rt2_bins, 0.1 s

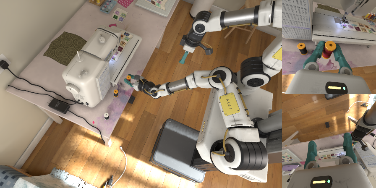R 355 -191 315, 0 0 -100, 0 100 0, 72. L 580 -62 111, 92 -19 -35, -20 -98 1, 20. Camera 413 401 950, 7 -44 -90, -91 -39 12

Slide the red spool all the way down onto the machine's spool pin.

0 128 128 128 128 128 128 0 128 129 136 128 128 128 193
